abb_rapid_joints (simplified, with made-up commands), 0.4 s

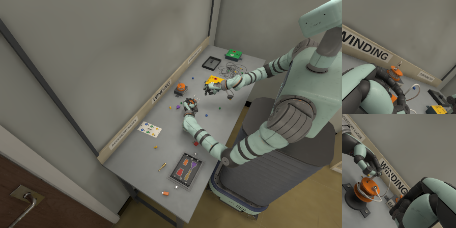R joints 24 34 -52 121 8 -76 80, 441 -71 92, 41 11 -91, 87 24 42, 0, tips 18 37 68, 15 39 104, 5 37 63. L joints 20 13 -20 76 115 -46 11, 488 7 84, -14 -98 -10, -99 14 3, 0, tips 14 -32 91, 16 -44 91, 6 -37 57. Torso joints 297. Base. Camera 163 737 906, 36 -52 -77, -85 -53 -3
T_ROB_R: MoveAbsJ [24.1,34.3,-51.8,121.0,7.6,-75.6,80.3], v10, fine, tool0;
T_ROB_R: g_MoveTo 0.0;
T_ROB_R: Set_thumb [18.2,37.4,67.9];
T_ROB_R: Set_index [14.7,38.7,103.8];
T_ROB_R: Set_middle [5.1,36.9,62.8];
T_ROB_L: MoveAbsJ [20.4,13.3,-20.2,76.2,115.2,-45.8,11.0], v10, fine, tool0;
T_ROB_L: g_MoveTo 0.0;
T_ROB_L: Set_thumb [14.4,-32.1,90.6];
T_ROB_L: Set_index [15.8,-44.2,91.4];
T_ROB_L: Set_middle [5.6,-36.9,56.6];
Set_torso [297.1];
Set_base [0.0,0.0,0.0];

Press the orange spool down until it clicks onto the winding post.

T_ROB_R: Set_thumb [18.7,38.2,67.8];
T_ROB_R: Set_index [14.3,38.7,103.7];
T_ROB_R: Set_middle [5.1,36.6,62.8];
T_ROB_L: MoveAbsJ [20.4,13.7,-20.3,76.0,115.9,-45.9,10.7], v10, fine, tool0;
T_ROB_L: Set_thumb [14.6,-33.5,89.4];
T_ROB_L: Set_index [16.5,-40.8,89.5];
T_ROB_L: Set_middle [4.7,-36.9,56.3];
Set_base [-0.1,0.0,0.0];
